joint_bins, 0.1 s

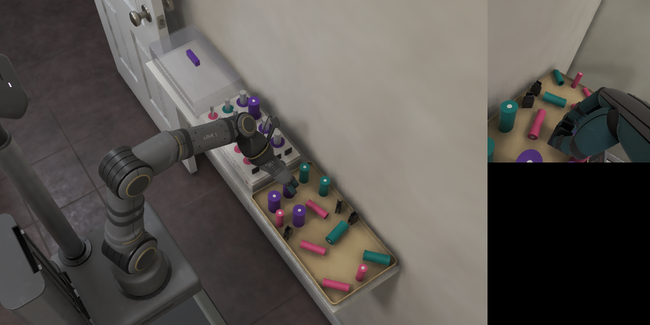R joints -18 6 -11 111 -48 60 130, 482 -67 116, 35 -4 -94, -4 -100 3, 9, tips 12 27 104, 17 48 106, 4 50 105. Torso joints 478. Base. Camera 12 -651 1347, 28 48 -83, 83 -56 -4

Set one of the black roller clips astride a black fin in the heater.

122 128 134 127 130 136 136 0 128 128 128 128 128 128 128 128 128 128 128 128 128
